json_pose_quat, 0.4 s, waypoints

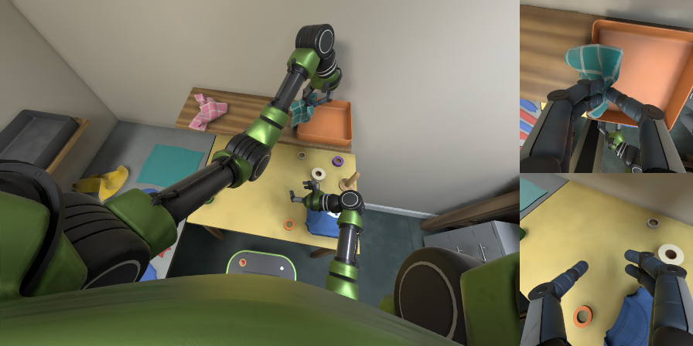R 441 -118 171, 61 43 -67, 57 -82 0, 52, tips 0 -35 145, 12 34 146, -12 34 146. L 671 -115 432, 13 8 -99, 0 -100 -9, 0, tips 0 6 142, 12 -10 145, -12 -10 144. Base. Camera 97 7 957, 45 6 -89, 13 -99 0
{"right": {"position": [0.441, -0.118, 0.171], "rotation": [0.122, -0.871, -0.276, -0.389], "gripper": 0.052, "thumb": [0.000, -0.035, 0.145], "index": [0.012, 0.034, 0.146], "middle": [-0.012, 0.034, 0.146]}, "left": {"position": [0.671, -0.115, 0.432], "rotation": [0.042, -0.997, 0.003, -0.063], "gripper": 0.000, "thumb": [0.000, 0.006, 0.142], "index": [0.012, -0.010, 0.145], "middle": [-0.012, -0.010, 0.144]}, "base": [0.000, 0.000, 0.000]}

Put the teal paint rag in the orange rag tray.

{"left": {"position": [0.671, -0.174, 0.397], "rotation": [0.099, -0.993, 0.006, -0.059], "thumb": [0.000, -0.007, 0.135], "index": [0.012, 0.003, 0.139], "middle": [-0.012, 0.004, 0.138]}, "base": [0.000, 0.000, 0.001]}
